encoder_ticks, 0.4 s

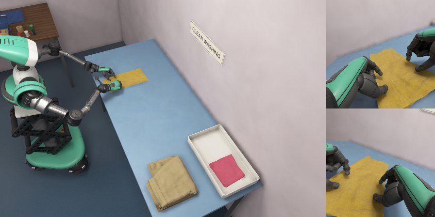R joints 68 40 -77 93 14 -35 85, 653 -55 829, 34 41 -85, 93 0 37, 17, tips 15 24 125, 15 69 125, 6 44 74, -10 41 66, -22 40 59. L joints 70 43 -81 96 11 -35 91, 639 62 824, 35 -41 -85, -93 -1 -38, 17, tips 15 -25 125, 15 -69 126, 6 -43 75, -10 -40 66, -21 -39 59. Torso joints 206. Base. Camera 354 -1522 2320, 28 57 -77, 91 -42 2
2821,2501,1176,3103,2212,1651,3016,17,15,24,125,15,69,125,6,44,74,-10,41,66,-22,40,59,2841,2533,1129,3142,2172,1645,3088,17,15,-25,125,15,-69,126,6,-43,75,-10,-40,66,-21,-39,59,206,0,0,2048

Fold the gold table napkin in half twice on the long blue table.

2818,2498,1177,3100,2208,1652,3018,18,16,23,125,15,69,125,6,44,74,-10,41,66,-22,40,59,2836,2529,1130,3138,2166,1647,3091,17,15,-25,124,15,-69,126,6,-43,74,-10,-40,66,-22,-39,60,206,0,0,2048
